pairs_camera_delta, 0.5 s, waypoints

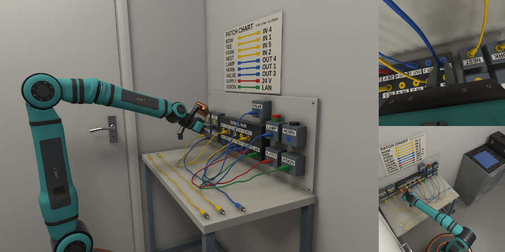R 106 52 1308, 76 51 40, -38 -15 91, 12. Camera 406, -3 -98 -18

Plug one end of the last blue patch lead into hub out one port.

position x=+0 y=+0 z=+0 rotation rx=+0.1 ry=-0.1 rz=+0.0 grip=-12
